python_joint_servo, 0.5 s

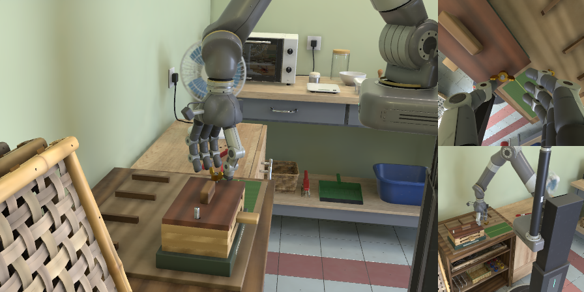R joints -38 33 -6 115 -4 38 55, 472 260 149, 0 0 -100, 79 -61 0, 56, tips 0 -41 176, 30 38 178, 0 38 178, -30 38 178. Torso joints 886. Base. Camera 185 1345 545, 24 -92 -30, -96 -26 3
arm.servo_j([-0.660, 0.575, -0.113, 2.003, -0.062, 0.658, 0.961])
arm.gripper.move(0.056)
arm.move_thumb(0.000, -0.041, 0.176)
arm.move_index(0.030, 0.038, 0.178)
arm.move_middle(0.000, 0.038, 0.178)
arm.move_ring(-0.030, 0.038, 0.178)
torso.move(0.886)
base.move(0.000, 0.000, 0.000)

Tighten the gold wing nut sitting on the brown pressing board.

arm.servo_j([-0.644, 0.656, -0.111, 1.845, -0.088, 0.751, 0.921])
arm.gripper.move(0.057)
